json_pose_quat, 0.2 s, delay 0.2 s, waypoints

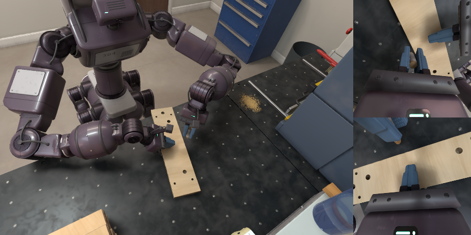R 704 17 898, 32 73 -61, 92 -40 0, 0. L 717 91 943, 28 -34 -90, -78 -63 0, 14. Camera 1045 -257 1635, -47 39 -79, 52 85 11
{"right": {"position": [0.704, 0.017, 0.898], "rotation": [0.242, -0.748, -0.494, -0.371], "gripper": 0.000}, "left": {"position": [0.717, 0.091, 0.943], "rotation": [0.096, 0.879, -0.420, 0.204], "gripper": 0.014}}

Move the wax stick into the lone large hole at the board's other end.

{"right": {"position": [0.705, 0.016, 0.890], "rotation": [0.240, -0.752, -0.494, -0.364]}, "left": {"position": [0.799, 0.052, 0.933], "rotation": [0.116, 0.830, -0.511, 0.191], "gripper": 0.000}}
